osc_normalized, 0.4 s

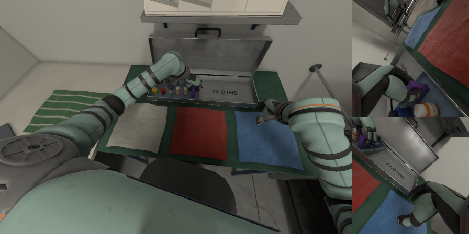R 428 -209 127, 0 0 -100, 100 0 0, 47, tips 12 10 104, 18 69 105, 3 69 105. L 545 71 65, 19 1 -98, -18 98 -2, 14, tips 13 -26 104, 18 -52 105, 4 -53 105. Base. Head 17 54. Camera 129 21 542, 44 17 -88, 29 -96 -4

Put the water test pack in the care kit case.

[0.000, 0.000, 0.000, 0.000, 0.000, 0.000, -0.18, 0.000, 0.000, 0.000, 0.000, 0.000, 0.000, 0.000, 0.000, 0.000, -0.004, -0.009, -0.024, 0.000, 0.000, 0.000, 1.00, 0.000, 0.000, 0.000, 0.000, 0.000, 0.000, 0.000, 0.000, 0.000, 0.000, 0.000, 0.000, 0.000, 0.000]
